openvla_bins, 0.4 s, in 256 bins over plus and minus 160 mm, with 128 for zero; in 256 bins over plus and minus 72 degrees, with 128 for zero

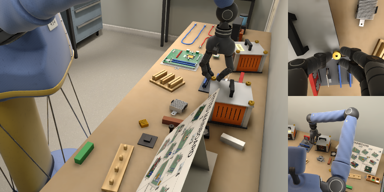R 298 -87 1043, 0 82 57, -84 -32 45, 16, tips 0 -20 176, 15 18 178, -15 18 177. Base. Camera 662, 1 -82 -57

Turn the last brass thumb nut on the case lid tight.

128 127 129 128 65 84 24 128 128 128 128 128 128 128 128 128 128 128 128
